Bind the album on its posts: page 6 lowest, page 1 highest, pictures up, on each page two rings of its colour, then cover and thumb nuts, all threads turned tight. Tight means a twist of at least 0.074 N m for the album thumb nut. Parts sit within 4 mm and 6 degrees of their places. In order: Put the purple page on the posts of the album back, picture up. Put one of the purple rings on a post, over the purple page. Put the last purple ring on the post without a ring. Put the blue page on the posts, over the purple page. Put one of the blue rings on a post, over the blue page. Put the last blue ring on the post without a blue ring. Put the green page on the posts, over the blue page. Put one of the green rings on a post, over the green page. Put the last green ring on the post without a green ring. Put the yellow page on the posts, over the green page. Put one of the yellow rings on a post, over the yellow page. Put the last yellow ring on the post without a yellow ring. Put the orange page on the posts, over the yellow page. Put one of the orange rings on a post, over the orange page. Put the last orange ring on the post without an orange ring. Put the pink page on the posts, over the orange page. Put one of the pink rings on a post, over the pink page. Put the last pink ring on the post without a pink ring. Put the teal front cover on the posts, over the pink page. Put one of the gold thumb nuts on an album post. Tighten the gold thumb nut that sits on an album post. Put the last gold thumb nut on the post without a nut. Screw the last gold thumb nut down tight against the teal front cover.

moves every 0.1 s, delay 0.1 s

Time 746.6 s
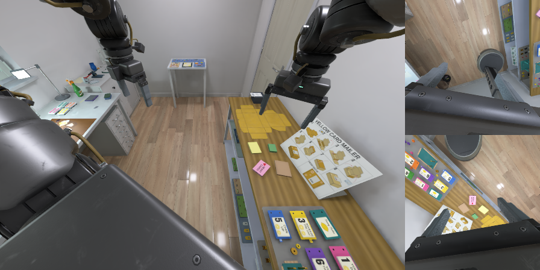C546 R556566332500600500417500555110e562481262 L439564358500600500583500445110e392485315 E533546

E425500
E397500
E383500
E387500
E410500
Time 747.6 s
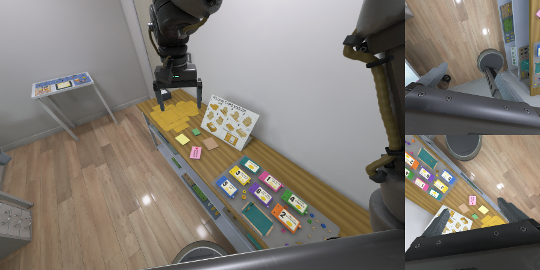C546 R477566348500600500401500489110e527481298 L371564292500600500599500511110e363485230 E493546

hold
hold
R507506499500503500461
R514513497500506500500
R524522496500511500500
R533529495500516500500
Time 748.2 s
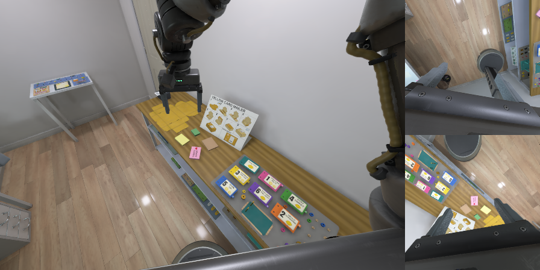C546 R483571347500600500400500497081e532481300 L371564292500600500599500511110e363485230 E493546

R538534494500521500500e534505520
R540536493500526500500e541514529
R539538493500529500500e546523535
R539538494500530500500e545528534
R538538494500532500500e544531531
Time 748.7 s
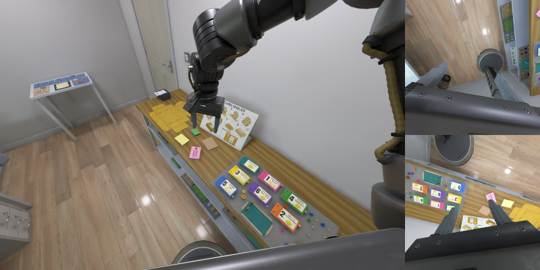C546 R503590343500600500410500543071e553489315 L370564292500600500599500511110e362485230 E493546

R538539494500534500500e539531526
R537540493500535500500e537534523
R536540493500536500500e536536521
R536540493500537500500e533536517
R536542494500538500500e534539515
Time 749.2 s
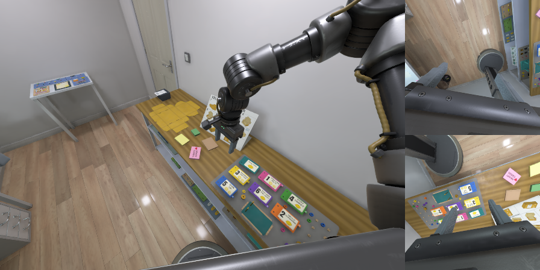C546 R522612340500600500455499589071e573508327 L370564292500600500599500511110e362485230 E493546

R535542494500537500500e533542512
R534542494500536500500e531541509
R533543494500536500500e531543506
R532543494500535500500e532546503
R533544494500534500500e530546500
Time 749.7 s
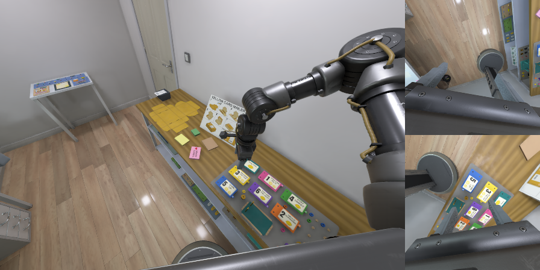C546 R540634337500600500519500598071e591530331 L370564292500600500599500511110e362485230 E493546

R532544495500532500500e531548496
R532545494500530500500e532546492
R532544494500528500500
R531542495500524500500
R528539495500520500500e526536485
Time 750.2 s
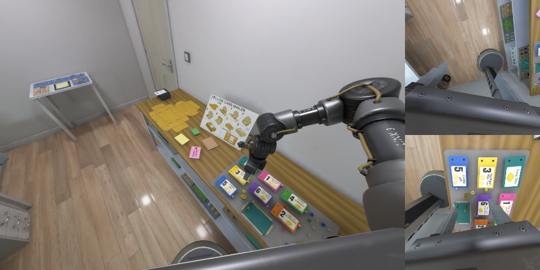C546 R556657334500600500566500575071e606551327 L370563292500600500599500511110e363485230 E493546

R523532495500515500500e522532485
R517523497500510500500e515520489
R508512499
hold
R500500500
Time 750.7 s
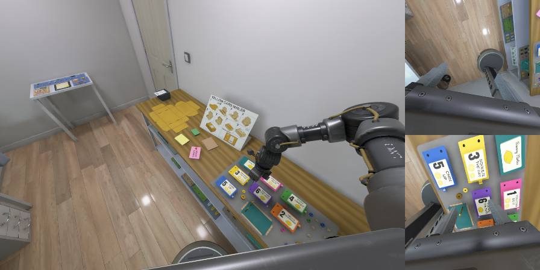C546 R564668332500600500577501564071e612562322 L370564292500600500599500511110e362485230 E493546

hold
hold
R506500499
R512503498
R520516498
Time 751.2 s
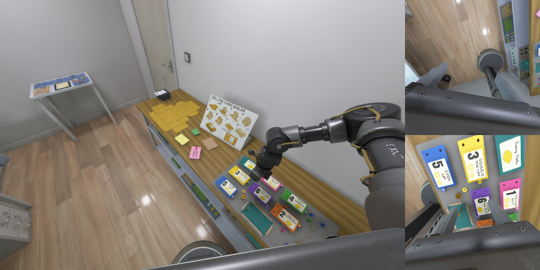C546 R566668332500600500577500564071e614562321 L370564292500600500599500511110e362485230 E493546

R523530497
R520542497
R514546499
R507539500e497530494
R502527500e498522495
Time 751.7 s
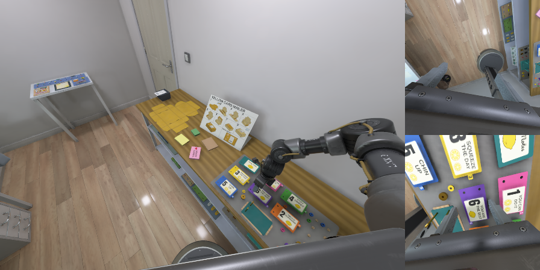C546 R575688331500600499577501564071e616575316 L370564292500600500599500511110e362485230 E493546

R500514499
R499505500501500500500
R500500500
hold
hold
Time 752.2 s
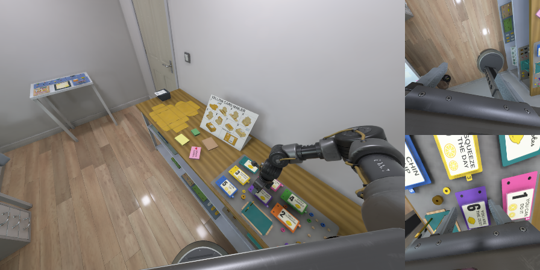C546 R575692331500600500577500564071e616578316 L370564292500600500599500511110e362485230 E493546

hold
R500506500
R500513500
R500514500
R500511500
hold
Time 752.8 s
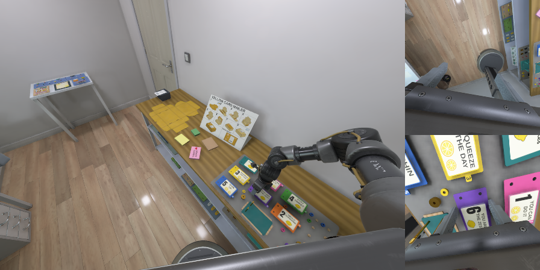C546 R575696331500600500577500564071e614581316 L370564292500600500599500511110e362485230 E493546

hold
hold
R500500500500500500488
hold
hold
hold
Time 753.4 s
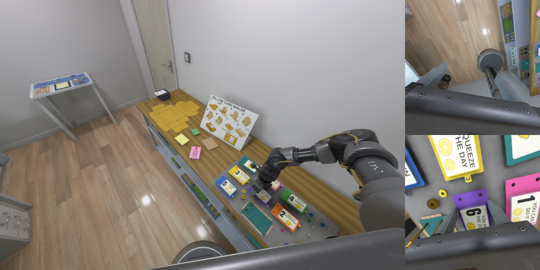C546 R575697331500600500577500564059e614581316 L370564292500600500599500511110e362485230 E493546

R500500500500500500497
hold
R500500500500500500508
hold
hold
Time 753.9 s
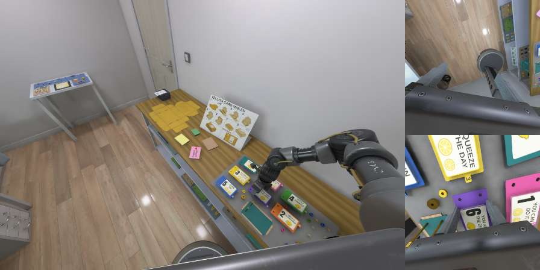C546 R575697331500600500577500564060e614581316 L370564292500600500599500511110e362485230 E493546

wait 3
R500490499
R499479498
R498466496
R496460490
R491459481
